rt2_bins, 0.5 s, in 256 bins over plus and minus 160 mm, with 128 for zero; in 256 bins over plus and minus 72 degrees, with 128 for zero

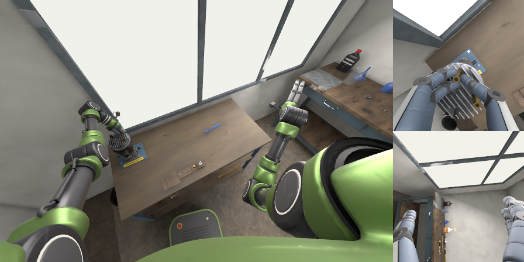R 547 -614 536, 77 -64 0, 0 0 100, 126, tips 0 -87 139, 12 86 140, -12 85 140. L 720 362 272, 20 5 -98, -47 -87 -14, 1, tips 0 11 144, 12 -11 146, -12 -3 144. Base. Camera 105 -16 1029, 56 -12 -82, -22 -98 0

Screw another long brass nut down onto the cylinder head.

0 128 128 128 128 128 128 1 128 128 128 128 128 128 128 128 128 128 129 128 148 141 28 255 128 128 128 128 129 128 128 128 128 128 128 128
